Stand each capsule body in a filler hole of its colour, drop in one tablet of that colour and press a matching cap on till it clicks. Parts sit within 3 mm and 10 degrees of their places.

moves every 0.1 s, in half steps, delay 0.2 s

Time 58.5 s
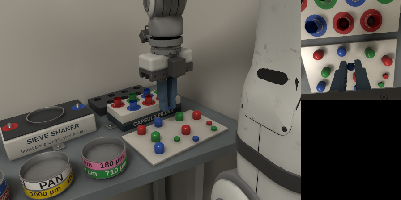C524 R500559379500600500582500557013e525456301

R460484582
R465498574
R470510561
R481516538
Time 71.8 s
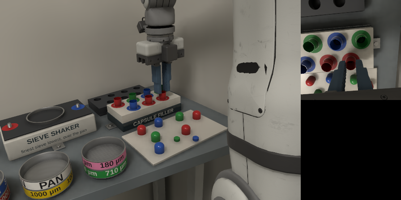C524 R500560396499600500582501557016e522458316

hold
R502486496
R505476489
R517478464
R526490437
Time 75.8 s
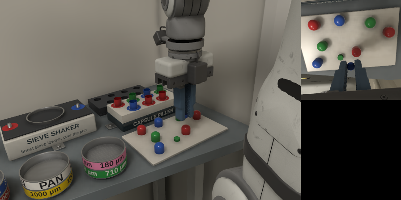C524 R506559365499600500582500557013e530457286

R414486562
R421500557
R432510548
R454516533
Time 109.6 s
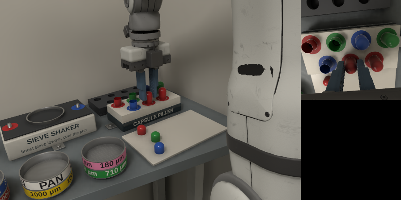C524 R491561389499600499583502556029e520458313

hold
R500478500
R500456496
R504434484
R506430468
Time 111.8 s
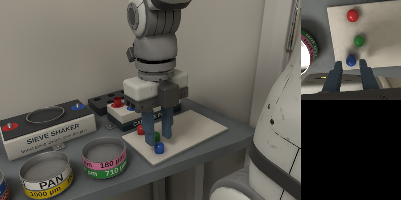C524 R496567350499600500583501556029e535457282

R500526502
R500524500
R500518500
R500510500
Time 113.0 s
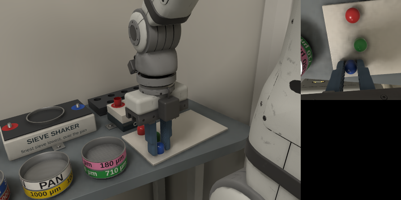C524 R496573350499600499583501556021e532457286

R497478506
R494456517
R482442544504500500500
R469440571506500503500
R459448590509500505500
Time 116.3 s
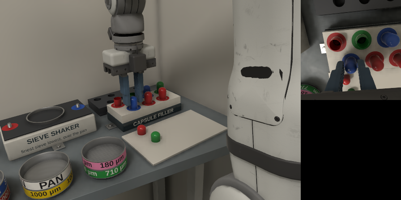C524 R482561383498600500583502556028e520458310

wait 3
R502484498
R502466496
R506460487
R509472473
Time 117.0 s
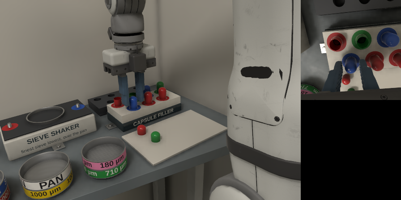C524 R482560383498600499583502556029e520457310

R514502453
R517528444
R516546448500500498500
R515550460
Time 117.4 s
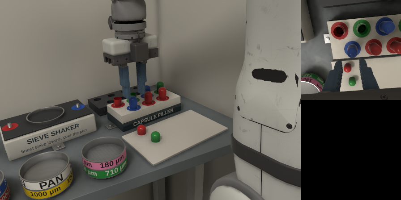C524 R484556375498600500583502556029e524456301

R509542477
R503528488
R500516496
hold
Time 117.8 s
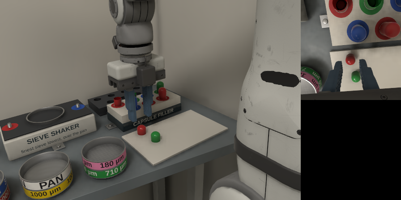C524 R487565368499600500583501556029e525456300

hold
hold
R500508500
R500520500
R500526500
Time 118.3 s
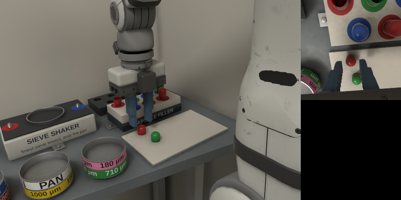C524 R487567368499600500583501556029e524456300

R500524500
R500518500
R500510500
R500504500
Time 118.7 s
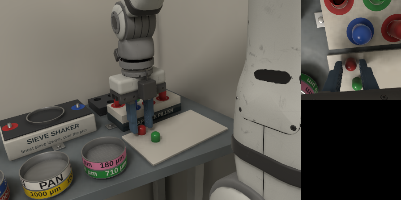C524 R487572368499600500583501556029e523457304

hold
hold
R500500500500500500489
hold
hold
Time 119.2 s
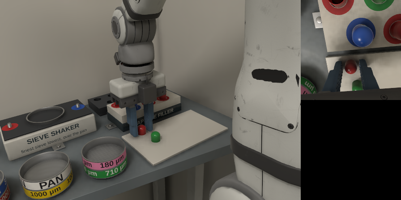C524 R487573368499600500583501556029e522457304

hold
hold
hold
R500476500
R498450504
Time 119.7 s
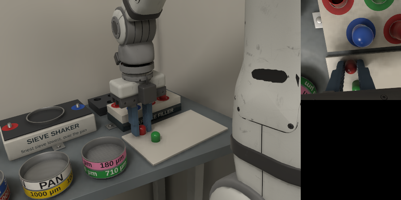C524 R487573368499600500583501556021e522457304

R490424515502500502500
R478412532506500503500
R461420552509500505500
R447444568511500507500
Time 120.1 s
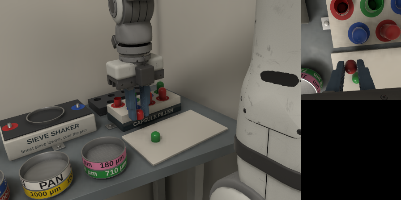C524 R485561370498600501583501556021e525456300

R445482574513500510500
R452514567513500510500
R469530542511500507500
R483530520509500505500
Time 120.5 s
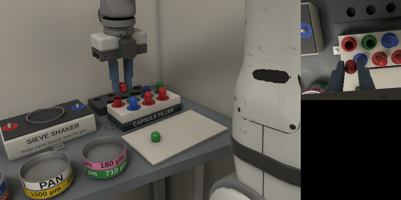C524 R474553385492599510583501556021e521457306

R495518505
hold
hold
hold
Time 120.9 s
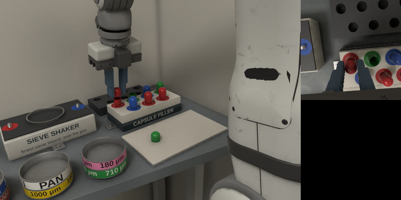C524 R472557388490598514583500556021e520457308

R502504498
R502510496
R500512498
R498510502
R498508504
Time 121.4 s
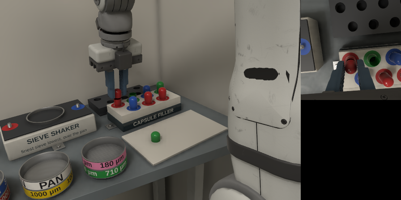C524 R472558388490598514583501556021e519457308

R498506502498498500500
R500504500492500497500
R500504500485500490500
R500506500479500487500
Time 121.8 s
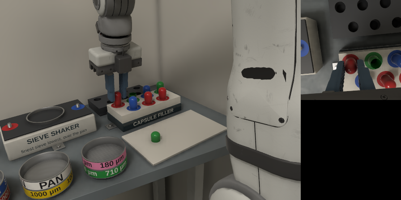C524 R471560388490599513583501556021e518458311

R500506500479500487500
hold
R500500500496500498500
hold
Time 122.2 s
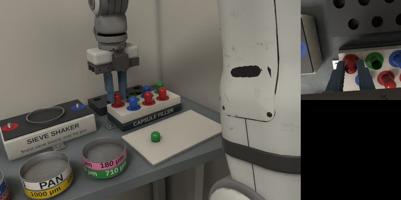C524 R472561388497600501583502556021e515459316

hold
R500500500500500500510
R502500500500500500508
hold
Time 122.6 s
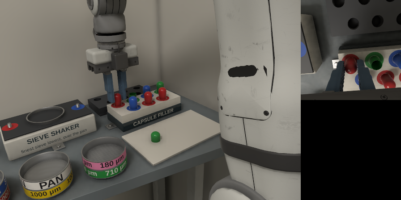C524 R471561388498600499583502556021e514459317

hold
hold
hold
R500482498
R505466493
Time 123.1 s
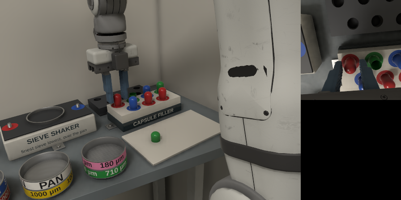C524 R472561388498600499583502556029e514459317

R519460476
R535470458
R550488440
R559508427
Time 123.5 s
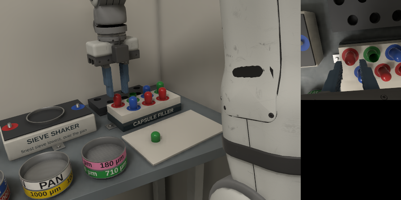C524 R473556386498600499583502556029e517458313

R562526423
R559536427
R552540438500500498500
R542540451
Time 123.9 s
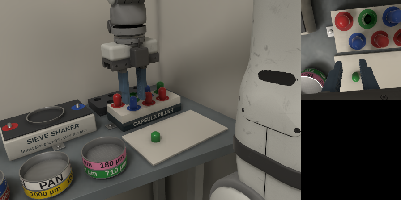C524 R486558370498600500583502556029e527456296

R526534469
R512524483
R505514495
hold
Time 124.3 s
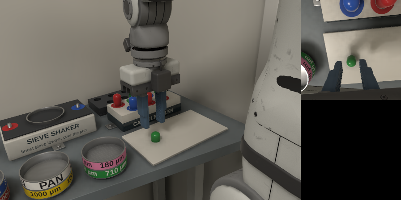C524 R494565361499600500583501556029e529456291

R500500500
hold
R500500500
R500510500
R500520500
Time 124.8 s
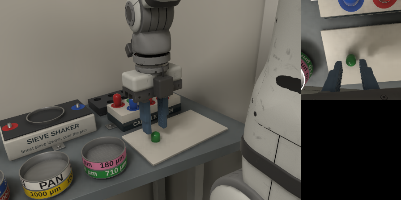C524 R494567360499600500583501556029e529456291

R500524500
R500524502
R500518500
R500512500
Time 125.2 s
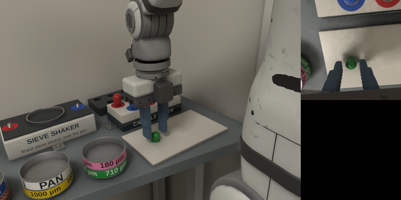C524 R494571360499600500583501556029e528456294

hold
hold
R500498500500500500488
hold
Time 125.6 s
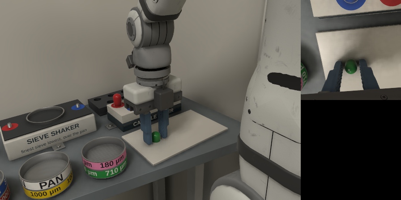C524 R495573360499600500583501556029e527456295

R500500500
hold
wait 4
R500482504
R497460512
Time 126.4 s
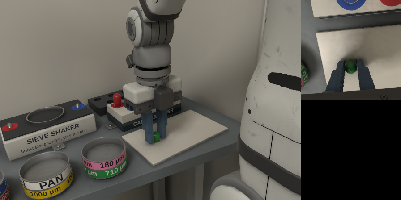C524 R494573360499600500583501556021e527456295

R488442533502500502500
R477434556504500502500
R469436575507500505500
R465446584509500505500
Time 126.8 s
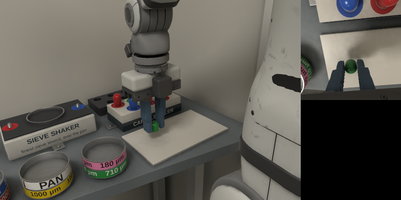C524 R493564365498600501583501556021e528456294

R465458590509500505500
R463470590509500507500
R468492577511500507500
R477514560511500507500
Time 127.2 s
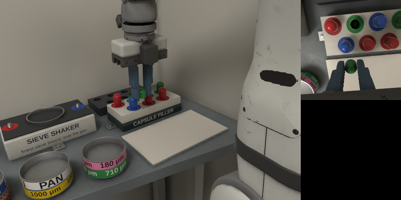C524 R486554381495600506583501556021e525456301

R485524537509500505500
R492524517507500505500
R498514504
R500506500
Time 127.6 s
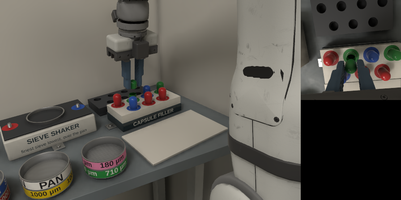C524 R481556394490599513583501556021e521457310

hold
hold
R500504498
R502510496
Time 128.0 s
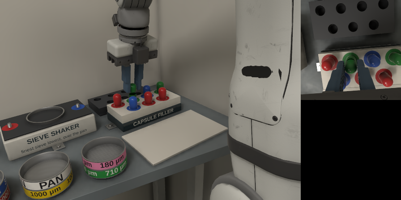C524 R481557394489598514583501556021e521457310

R500512498
R498510502
R498508504
R500506502498500500500
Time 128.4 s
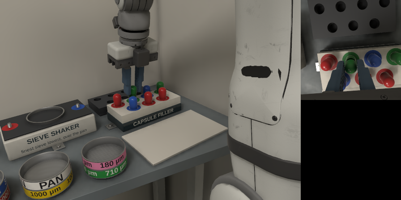C524 R481559394489598514583501556021e520458311

R500506500493500495500
R500506500485500488500
R500506502480500485500
R502504500479500487500
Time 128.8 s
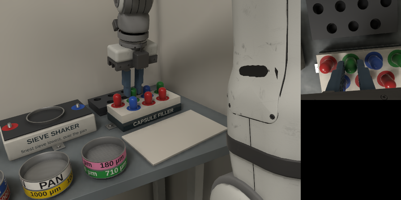C524 R481560394492599510583501556021e519458314

R502502500489500493500
hold
hold
hold
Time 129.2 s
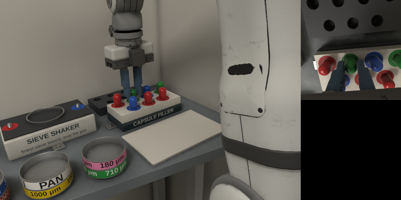C524 R481561394499600500583501556021e516460320

R500500500500500500510
R500500500500500500508
hold
hold
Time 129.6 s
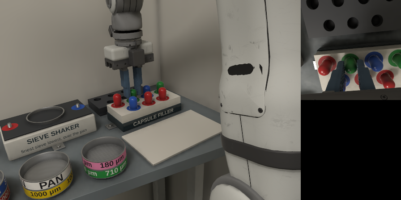C524 R481561394499600500583501556024e516460320

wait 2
R500490500
R500478498
R500472498
R500474500500500500471
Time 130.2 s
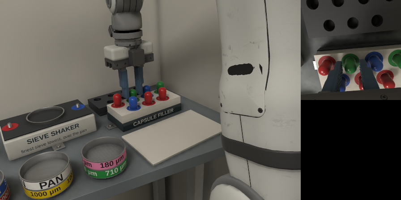C524 R481560394499600500583501556029e516459319

R500482500
hold
hold
hold
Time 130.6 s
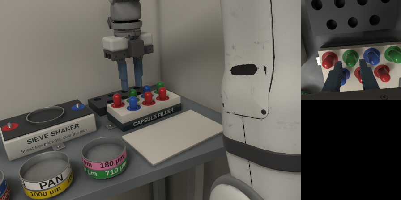C524 R481555394499600500583501556021e517459317

hold
hold
hold
hold
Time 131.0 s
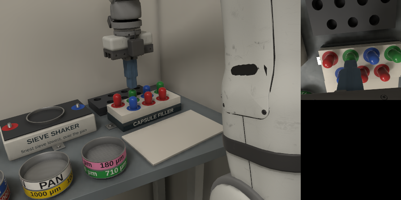C524 R481555394499600500583501556000e517459317

R500506500
R500510500
R500516500
R500518500
R500524500
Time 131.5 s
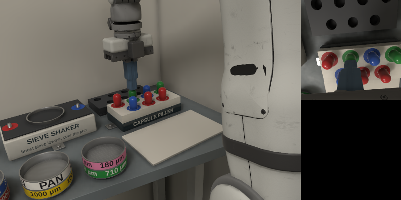C524 R481557394499600500583501556000e517459318

R500532500
R500534498
R500534498
R500534498
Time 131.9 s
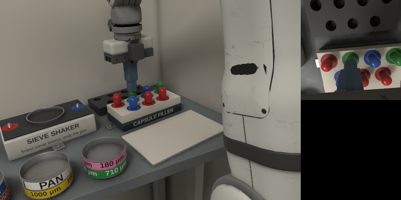C524 R481558394499600501583501556000e517459318

hold
hold
R500518498
R502502498
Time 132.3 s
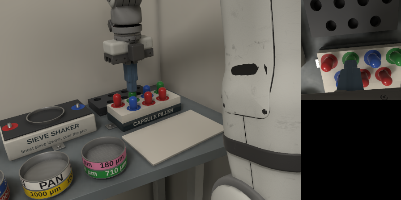C524 R481558394499600501583501556000e517459318

R502494500
R506486503
R519484512
R532488522
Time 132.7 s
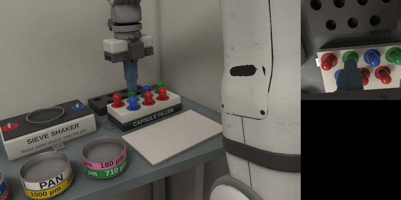C524 R481556395499600499583501556000e517459318

R539498527
R537504525
R524508517
R511512507
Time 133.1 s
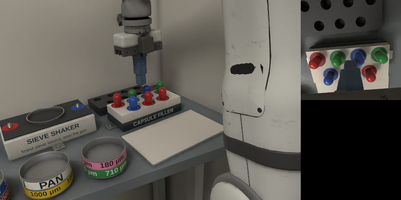C524 R488555400499600500583501556000e518460320

R502516502
R502520500
R500524500
R500530498
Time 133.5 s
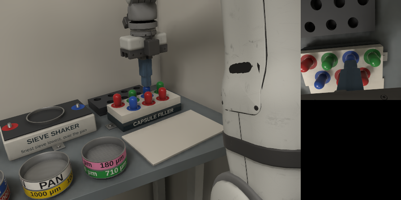C524 R490557401499600500583501556000e518460321

R500532498
R500534498
hold
R500534498
